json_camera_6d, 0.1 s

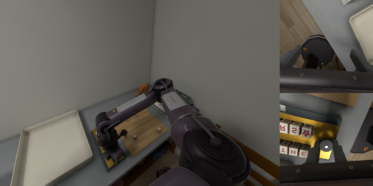R -137 362 579, 0 82 58, 82 33 -47, 27. L -469 325 189, 0 82 57, -1 -57 82, 110. Base. Camera 668, 0 -82 -58
{"right": {"position": [-0.137, 0.362, 0.579], "rotation": [0.575, -0.471, 0.669, 0.818, 0.331, -0.469], "gripper": 0.027}, "left": {"position": [-0.469, 0.325, 0.189], "rotation": [-1.000, 0.003, -0.005, -0.006, -0.574, 0.819], "gripper": 0.110}, "base": [0.000, 0.000, 0.000]}

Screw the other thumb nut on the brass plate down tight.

{"right": {"position": [-0.138, 0.362, 0.578], "rotation": [0.875, -0.278, 0.396, 0.484, 0.503, -0.716], "gripper": 0.021}, "left": {"position": [-0.469, 0.325, 0.189], "rotation": [-1.000, 0.003, -0.005, -0.006, -0.574, 0.819], "gripper": 0.110}, "base": [0.000, 0.000, 0.000]}
